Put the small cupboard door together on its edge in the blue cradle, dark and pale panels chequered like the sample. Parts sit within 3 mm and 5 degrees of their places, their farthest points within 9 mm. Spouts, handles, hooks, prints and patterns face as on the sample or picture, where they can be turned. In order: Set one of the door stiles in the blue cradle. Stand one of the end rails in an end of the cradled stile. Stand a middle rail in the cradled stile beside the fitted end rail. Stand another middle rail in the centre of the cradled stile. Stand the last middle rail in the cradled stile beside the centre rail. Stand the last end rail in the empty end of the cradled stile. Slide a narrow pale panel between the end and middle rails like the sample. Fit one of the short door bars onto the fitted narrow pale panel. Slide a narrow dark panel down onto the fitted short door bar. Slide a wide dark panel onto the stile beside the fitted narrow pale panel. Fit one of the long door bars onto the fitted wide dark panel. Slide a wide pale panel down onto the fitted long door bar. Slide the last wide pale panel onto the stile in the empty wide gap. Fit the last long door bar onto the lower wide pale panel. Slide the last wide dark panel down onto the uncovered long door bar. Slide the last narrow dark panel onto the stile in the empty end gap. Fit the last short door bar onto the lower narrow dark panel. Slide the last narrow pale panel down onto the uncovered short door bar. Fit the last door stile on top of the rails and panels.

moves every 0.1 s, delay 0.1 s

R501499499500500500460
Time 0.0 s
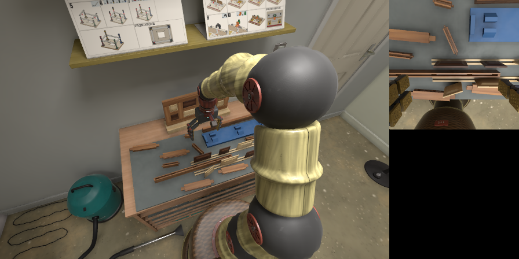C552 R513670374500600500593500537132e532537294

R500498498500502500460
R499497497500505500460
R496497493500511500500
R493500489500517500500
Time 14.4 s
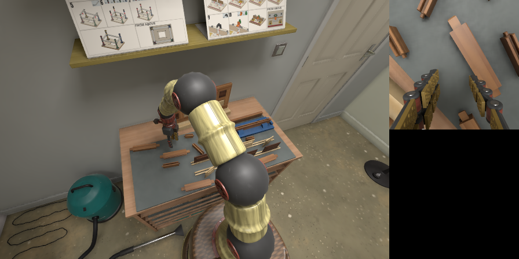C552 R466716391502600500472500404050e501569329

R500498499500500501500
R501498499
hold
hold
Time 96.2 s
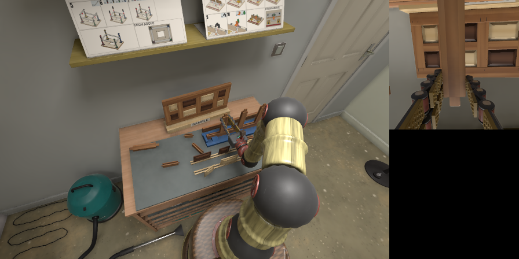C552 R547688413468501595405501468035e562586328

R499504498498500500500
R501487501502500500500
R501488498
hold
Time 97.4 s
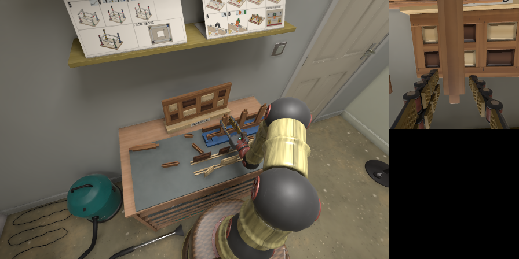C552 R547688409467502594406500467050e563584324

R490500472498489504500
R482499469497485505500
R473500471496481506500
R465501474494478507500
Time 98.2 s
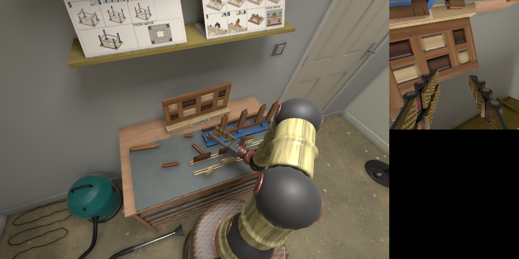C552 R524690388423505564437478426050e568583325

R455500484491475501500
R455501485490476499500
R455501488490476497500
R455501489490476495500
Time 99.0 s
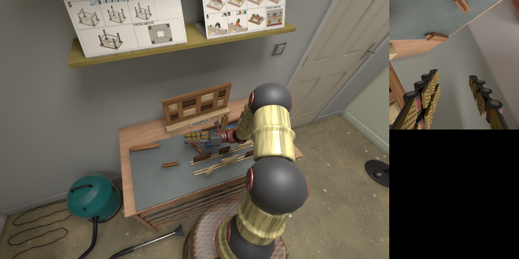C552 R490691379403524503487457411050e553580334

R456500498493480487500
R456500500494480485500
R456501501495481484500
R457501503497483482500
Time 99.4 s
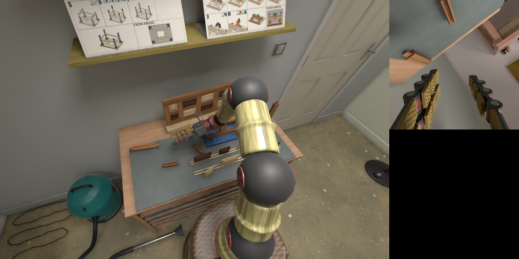C552 R469692379415543469505448415050e533577339

R458500504499484481500
R458500505501484481500
R458501507503485480500
R459502508505487480500
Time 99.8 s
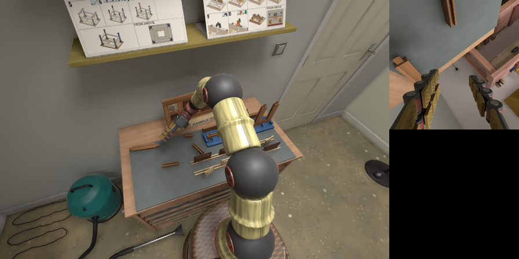C552 R454693381436561453510446417050e521577340

R459503509508488480500
R460505508511489480500
R461508509513490481500
R462510509515491482500
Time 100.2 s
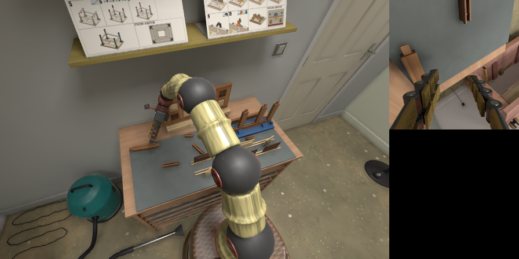C552 R437696384466581452510453412050e503580339

R465515509518492484500
R467519509520492486500
R473524508521493489500
R478526507521494491500
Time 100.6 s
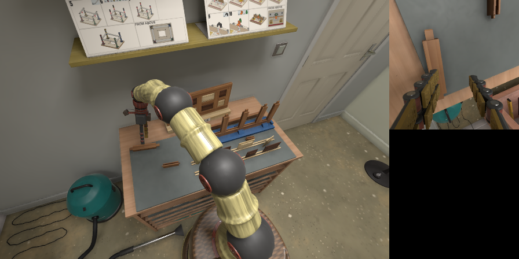C552 R423703388491596472513473405050e487584335

R485525504518496494500
R490520503515497497500
R496515502511498499500
R501509500507498500500
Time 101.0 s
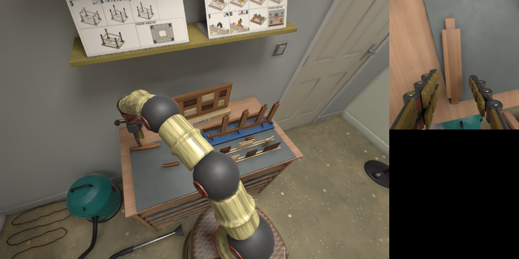C552 R416713391500600495517495402050e478587329

R502504499503499500500
hold
hold
hold
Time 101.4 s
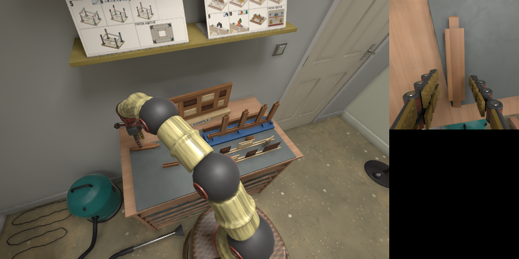C552 R416716391501600499518499402050e477587328

hold
hold
R503498500
R504498500
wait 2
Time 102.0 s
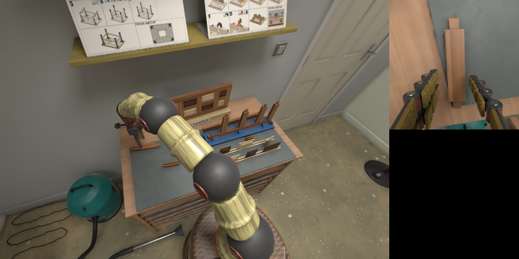C552 R417716391501600499518499402050e477587328

hold
R502502498
R502506497
R502513496
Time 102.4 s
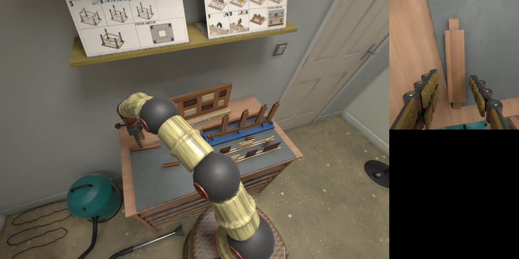C552 R417717391501600499518499402050e477587328

R502517497
R502519498
R501517500
R501513500
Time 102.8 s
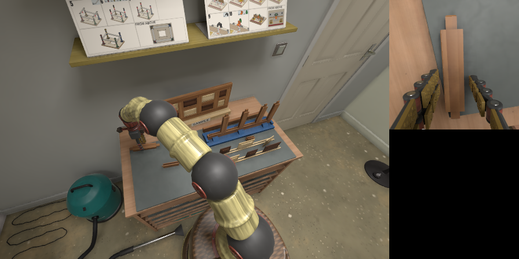C552 R417724390501600499518499402050e476591329

R502509499
R501503500
hold
hold
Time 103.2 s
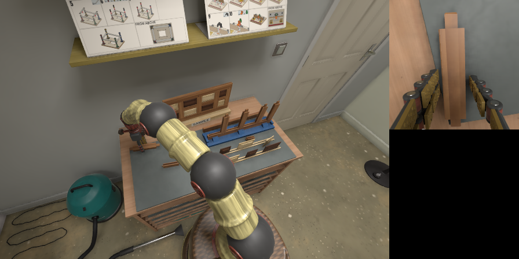C552 R417728390501600499518499402050e475594330

hold
hold
hold
R500498499
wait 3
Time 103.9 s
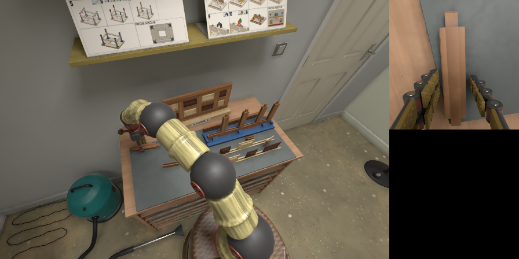C552 R417728390501600499518499402050e475594330

R502497500500500500460
R502497500500500500460
R501498499501500500460
hold
R501498499500500500460
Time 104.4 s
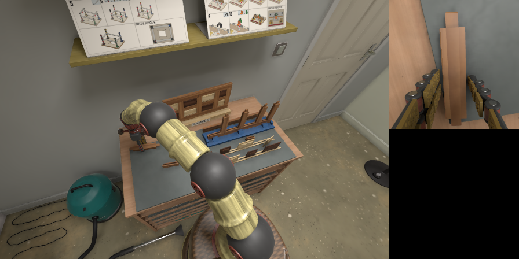C552 R417728390501600500518499402043e475594330

R502497500500500500461
R502498500
hold
hold
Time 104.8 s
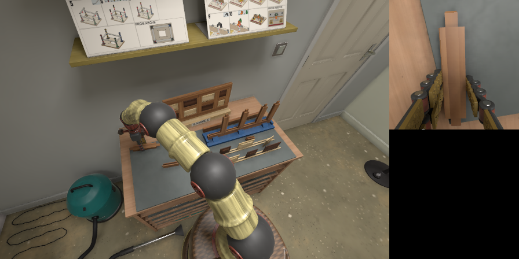C552 R417728390501600500518499402035e475594330

R501496499
R501493499
R501488499498501501500
R502482499495501501500
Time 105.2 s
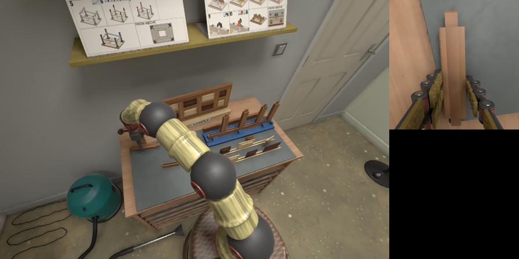C552 R417727390501600499518499402035e475594329

R503475499491502501500
R505470498487503502500
R507467497483504504500
R510465496479505507500
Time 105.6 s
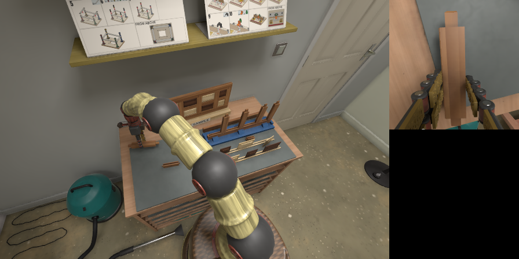C552 R418717390498599486515486402035e478591332

R514464494478506510500
R518465492478507512500
R521466492479508515500
R525470491480509517500
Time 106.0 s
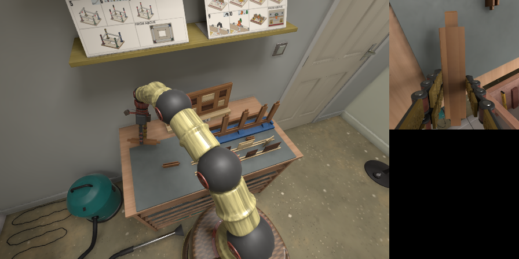C552 R423703387482589458510460409035e486590338

R529475490483510518500
R532479490486511519500
R534484490488512520500
R536487490490513521500
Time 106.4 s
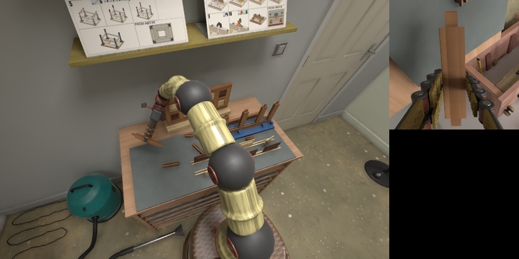C552 R434694384454570446511443418035e500585343

R537491490493514521500
R537492491495515520500
R537494491498516519500
R538495492500517518500
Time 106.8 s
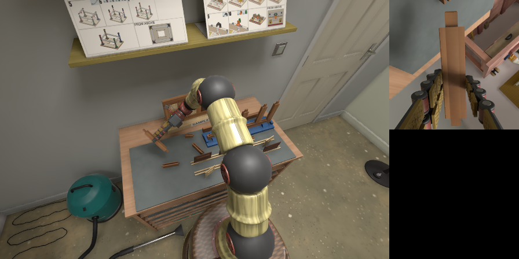C552 R448690381425547453511439421035e517581343

R538496494502519517500
R538496496503519516500
R538496497505520515500
R538497499507521513500
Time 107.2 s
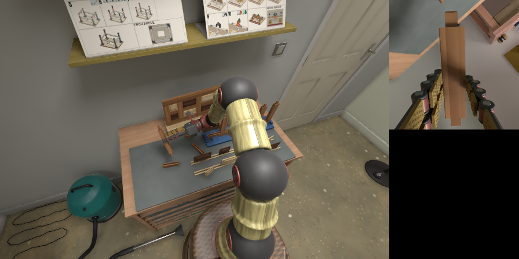C552 R463689379407528478502444417035e531579341

R537496501508521511500
R537496502508521509500
R537496504509522508500
R537497506510523506500
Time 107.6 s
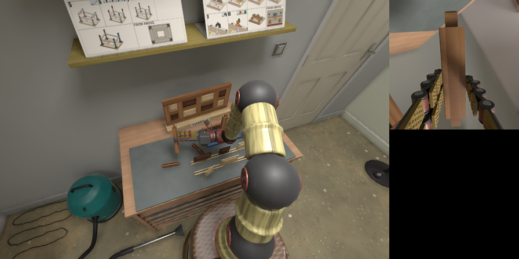C552 R479688380402514511483453413035e544580337

R537496509510523504500
R537496510510523502500
R536496512510524500500
R535497514510524498500
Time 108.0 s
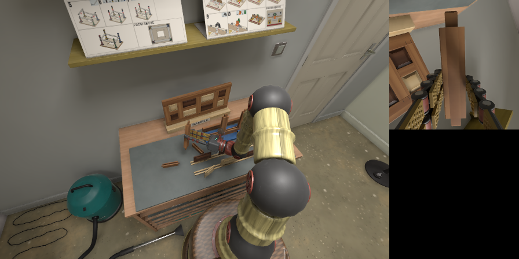C552 R495687385411506545456465417035e552581333

R535497515510524497500
R535497517509524496500
R534498518508524494500
R533499519508523492500
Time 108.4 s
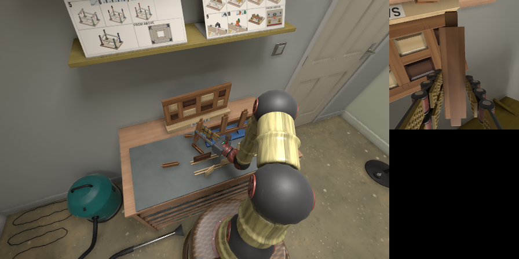C552 R510687392431502573429478433035e555582329

R530500519507522491500
R526503519506521491500
R519504518504518492500
R513505515503514494500
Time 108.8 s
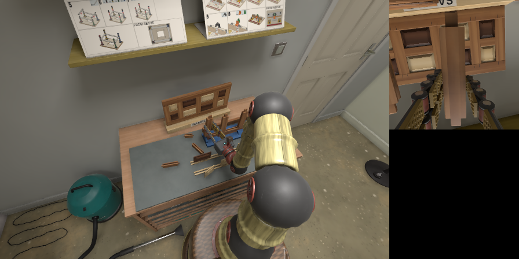C552 R523688400457501590410494457035e552583329

R507503511502509496500
R503502507501505497500
hold
R499499500500501500500
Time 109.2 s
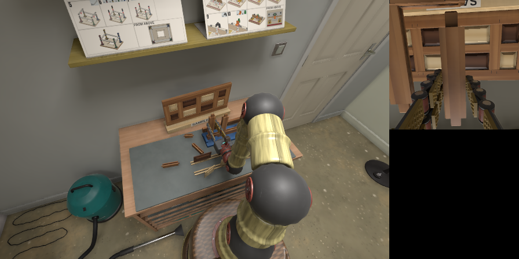C552 R526691404468502595405501468035e548585330

R499498499
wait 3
R499498499
hold
hold
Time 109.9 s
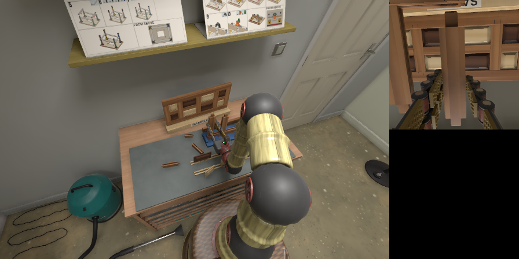C552 R526691404468502595405500468035e547585330

hold
R499501499
R499504499
R500506499
R500506499
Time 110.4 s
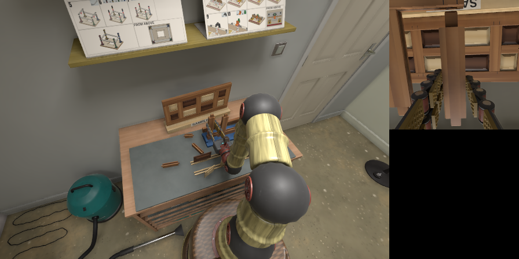C552 R526692404468502595405500468035e547587331

R500508498500499500500
R500508498499499500500
R500507498
hold
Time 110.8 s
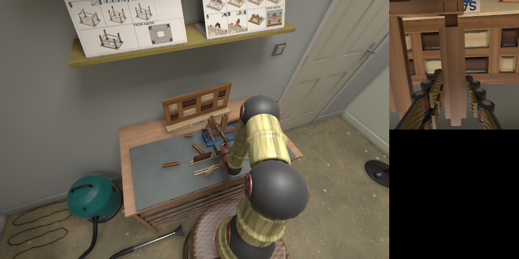C552 R526694405467501594406500467035e548589334

hold
R499510497496500498500
R498514496495500498500
R499518495
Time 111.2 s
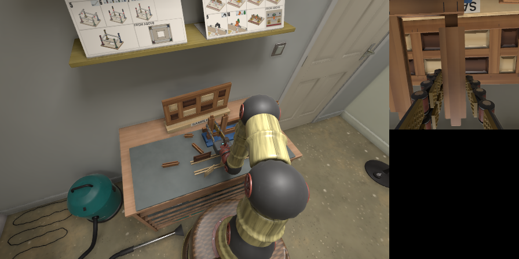C552 R525695406467502595405501467035e547589334

R499519495495500499500
R499521495
R499522496
R499520495
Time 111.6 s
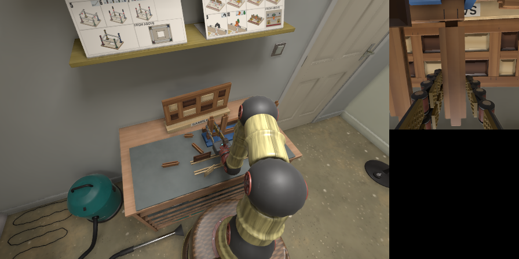C552 R525697406468502595405501468035e547592336

hold
hold
hold
R499517495
R499519495
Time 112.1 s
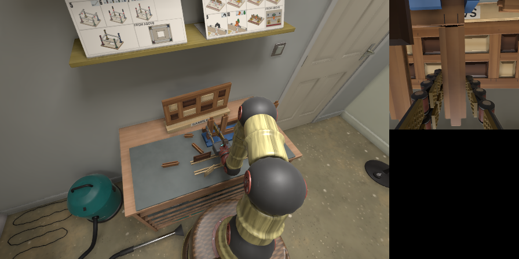C552 R525698406468502595405501468035e547592336

hold
R499517495494500499500
hold
hold
R500508497497500499515
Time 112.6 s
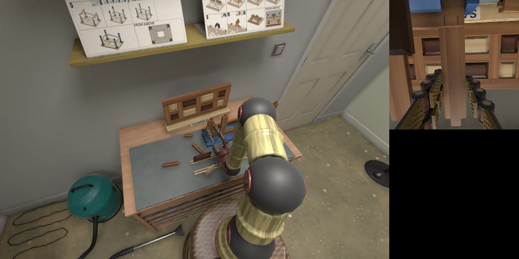C552 R525698406468502595405501468035e547593337

R500500499499500500500
R500498500499500500500
hold
hold
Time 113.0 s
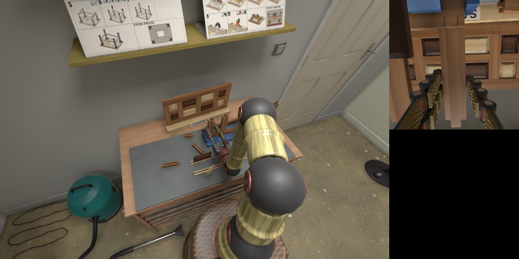C552 R525698405468502595405500468042e548593334

hold
hold
hold
hold
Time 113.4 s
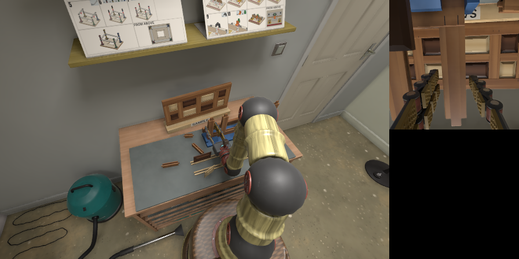C552 R526698404468502595405500468050e548592334

R501499494
R503498489501499500500
R507498484501497501500
R511497483500494501500
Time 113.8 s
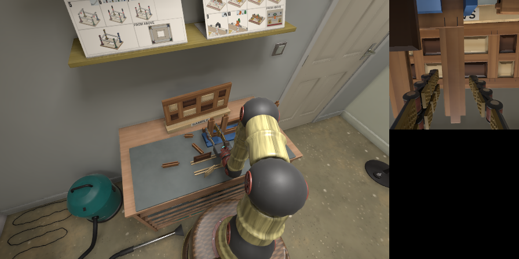C552 R527698401467502594406500467050e549592333

R516497482500490501500
R520497482500486502500
R523497485500483502500
R525496490499480500500
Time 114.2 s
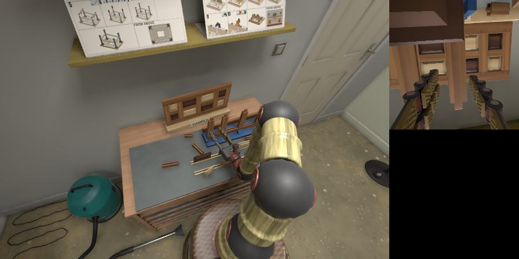C552 R533697395453501588412498453050e562592331

R526496494499479498500
R526496497499478497500
R525497498499479495500
R526497498499479493500
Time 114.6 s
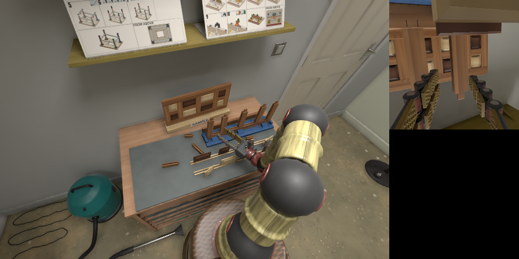C552 R543696393429503570430499429050e579592326

R526496498499480492500
R526496499499480491500
R526496500499481489500
R526496501499482488500
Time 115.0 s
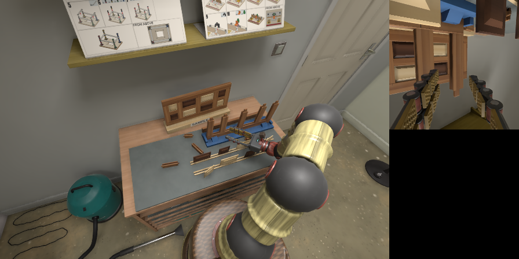C552 R555696393412515544456505410050e589591326

R527496501500483487500
R526496500500484486500
R526496501500485485500
R526496501501485485500
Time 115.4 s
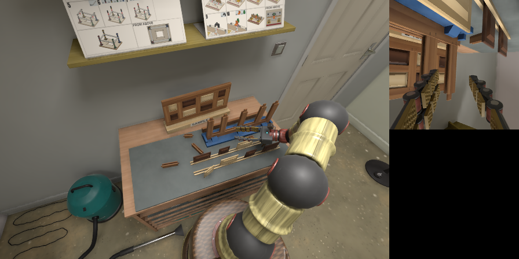C552 R565695393408530526477511403050e591589326

R526496501501486484500
R526496501501487483500
R526496501502487483500
R526497502502488483500
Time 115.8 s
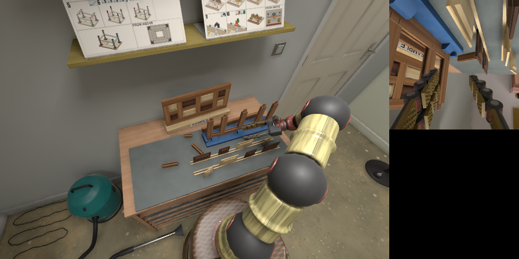C552 R576694394414550508499515401050e590586328

R527498502502489482500
R527497502502489481500
R527497502503490481500
R526498502504490481500
